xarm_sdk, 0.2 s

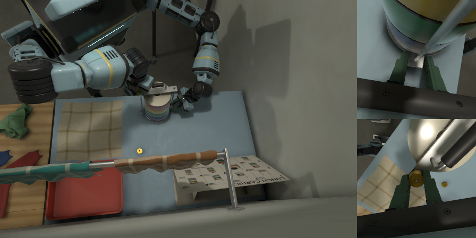R 378 -22 240, 0 1 -100, 95 32 0, 23. L 462 108 20, -36 -54 -77, -84 55 0, 28. Base. Camera 762 -284 1106, -20 32 -93, 69 72 10
right.set_servo_cartesian([377.7, -22.4, 240.4, 179.7, -0.4, 108.8])
right.set_gripper_position(180)
left.set_servo_cartesian([462.4, 107.8, 19.9, 179.8, -40.0, -123.2])
left.set_gripper_position(214)
base.move(0.0, 0.0, 0.0)

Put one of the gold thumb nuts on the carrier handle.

right.set_servo_cartesian([377.7, -21.4, 237.5, 179.7, -0.3, 108.5])
right.set_gripper_position(93)
left.set_servo_cartesian([462.3, 108.1, 19.9, 179.7, -40.0, -123.2])
left.set_gripper_position(7)
base.move(0.0, 0.1, 0.0)
